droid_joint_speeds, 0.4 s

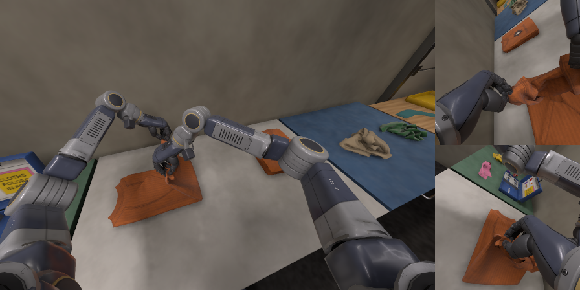R joints -1 84 -75 70 98 -68 -31, 440 174 1026, 0 2 -100, -13 99 2, 0, tips 16 45 121, 20 60 126, 4 58 125, -13 52 121, -28 54 109. L joints 41 77 -58 58 89 -83 -47, 619 247 1025, 1 -2 -100, -53 85 -3, 0, tips 10 -53 118, 24 -55 125, 4 -60 127, -12 -51 122, -28 -53 109. Torso joints 582. Base. Head 0 42. Camera 119 3 1450, 74 0 -67, 0 -100 0

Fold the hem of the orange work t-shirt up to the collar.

[0.02, -0.01, 0.01, 0.00, 0.01, 0.00, -0.02, 1.00, 0.000, 0.000, 0.000, 0.000, 0.000, 0.000, 0.000, 0.000, 0.000, 0.000, 0.000, 0.000, 0.000, 0.000, 0.000, -0.02, 0.01, -0.01, -0.01, -0.01, 0.01, 0.01, 1.00, 0.000, 0.000, 0.000, 0.000, 0.000, 0.000, 0.000, 0.000, 0.000, 0.000, 0.000, 0.000, 0.000, 0.000, 0.000, 0.000, -0.069, 0.199, 0.000, 0.00, 0.00]
